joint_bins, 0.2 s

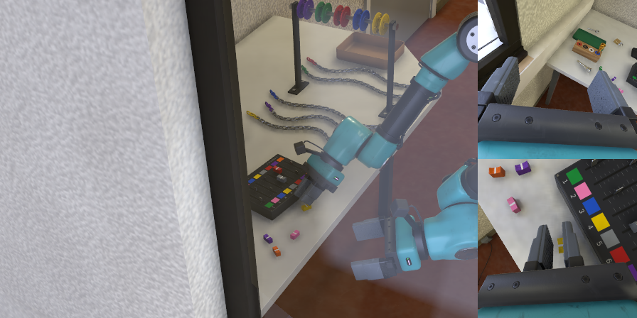R joints -6 67 84 -78 -15 -146, 830 1 44, 48 57 -67, 76 -65 -1, 17. L joints 8 20 130 12 -52 154, 589 407 286, 94 22 -26, 23 -97 0, 94. Camera 344 1429 1261, 34 -74 -58, -93 -36 -8

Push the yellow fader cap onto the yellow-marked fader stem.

129 131 127 134 127 121 45 128 128 128 128 128 128 255
